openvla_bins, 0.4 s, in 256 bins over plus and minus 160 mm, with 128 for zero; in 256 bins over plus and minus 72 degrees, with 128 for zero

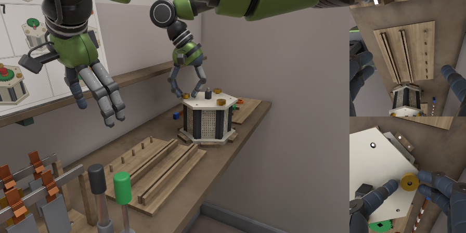R 37 -76 765, -1 93 37, -98 -9 20, 28, tips 0 -23 145, 12 22 146, -12 22 146. L -147 -15 457, 17 85 50, -72 -23 65, 99, tips 0 59 146, 12 -58 147, -12 -57 147. Base. Camera 351, -3 -93 -36

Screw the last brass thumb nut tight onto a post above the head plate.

127 127 130 125 46 96 58 128 128 128 128 128 128 128 128 128 128 128 128 128 128 128 202 128 128 128 128 128 128 128 128 128 128 128 128
